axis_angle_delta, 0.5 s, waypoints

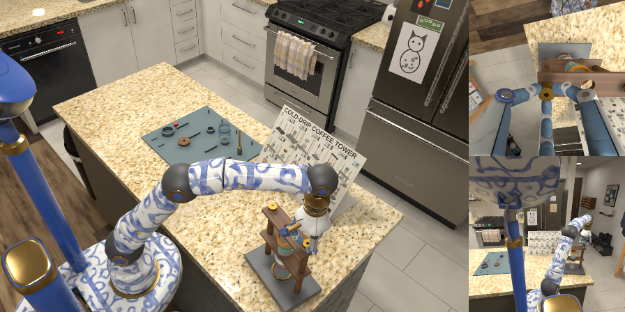R 426 -369 299, 1 1 -100, 65 76 1, 22, tips 0 -19 147, 16 9 147, -17 9 146. Base. Camera -106 -675 1163, 48 55 -68, 75 -66 0

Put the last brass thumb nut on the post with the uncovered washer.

position: 0.0 0.0 -1.0; rotation: 0.40 0.50 0.76 0.6; gripper: 0.7; thumb: 0.0 0.9 -0.4; index: -1.1 -0.6 -0.5; middle: 1.0 -0.6 -0.5
base: 0.0 0.0 0.0
